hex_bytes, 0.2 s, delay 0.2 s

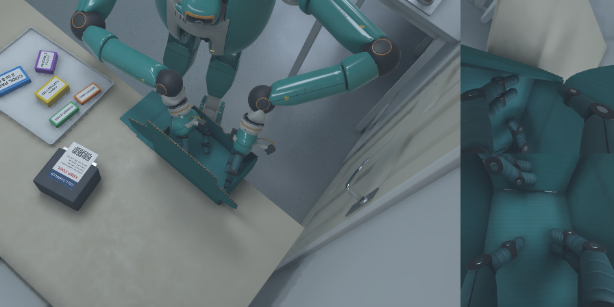R 95 1090 505, 44 74 -51, -63 -15 -76, 37, tips 0 -27 145, 12 26 147, -12 27 146. L 175 1035 424, -22 79 -57, -24 -61 -75, 58, tips 0 39 145, 12 -35 146, -12 -38 147. Base. Camera 1963, 15 89 42, 99 -17 0

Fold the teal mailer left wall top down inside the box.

800800800800800800A4780080080080080080080080080080B7FF81B7BA7E18079368008008008007F2809800800800800800800
